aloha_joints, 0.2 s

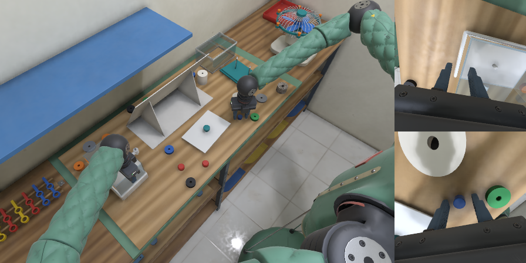R joints 85 44 -115 113 -106 65 -72, 656 -174 25, 0 0 -100, -58 -82 0, 46. L joints 96 66 -116 111 84 -70 -35, 685 415 126, 0 0 -100, 99 15 0, 34. Torso joints 774. Base. Camera 206 489 1021, 43 -37 -82, -65 -76 0
[1.681, 1.151, -2.029, 1.944, 1.471, -1.215, -0.618, 0.31, 1.489, 0.772, -2.008, 1.972, -1.847, 1.141, -1.252, 0.42, 0.774, 0.000, 0.000, 0.000]

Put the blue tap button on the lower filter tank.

[1.689, 1.149, -2.039, 1.942, 1.476, -1.211, -0.621, 0.00, 1.491, 0.771, -2.008, 1.971, -1.844, 1.143, -1.254, 0.12, 0.774, 0.000, 0.000, 0.000]
